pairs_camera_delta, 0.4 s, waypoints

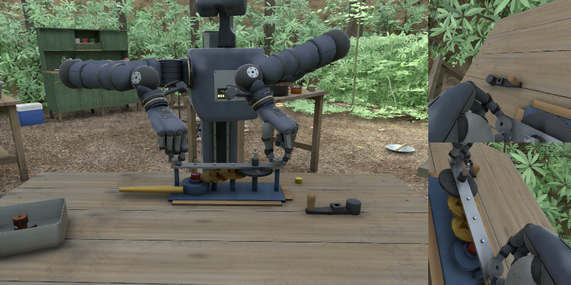R -98 42 825, 1 96 28, 64 21 -74, 10, tips 13 29 124, 15 62 125, 7 45 62, -10 43 56, -22 41 51. L 161 41 817, 1 96 28, -75 -18 64, 9, tips 16 -31 124, 16 -65 125, 7 -45 63, -10 -42 56, -22 -42 51. Base. Camera 360, -1 -96 -27

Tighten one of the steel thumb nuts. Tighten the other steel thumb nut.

R: position x=+2 y=+0 z=+0 rotation rx=+0.6 ry=+44.0 rz=+12.7 grip=-10 thumb thumb_x=+4 thumb_y=+16 thumb_z=-4 index index_x=+2 index_y=-14 index_z=-4 middle middle_x=+0 middle_y=+0 middle_z=+0 ring ring_x=+0 ring_y=+0 ring_z=+0 little little_x=+1 little_y=-1 little_z=+0 | L: position x=-1 y=-1 z=+0 rotation rx=+0.5 ry=+43.5 rz=+13.1 grip=-9 thumb thumb_x=+2 thumb_y=-15 thumb_z=-5 index index_x=+2 index_y=+17 index_z=-6 middle middle_x=+0 middle_y=+0 middle_z=+0 ring ring_x=+0 ring_y=+0 ring_z=+0 little little_x=+1 little_y=+1 little_z=+0 | base forward=+0 left=+0 turn_left=+0.0
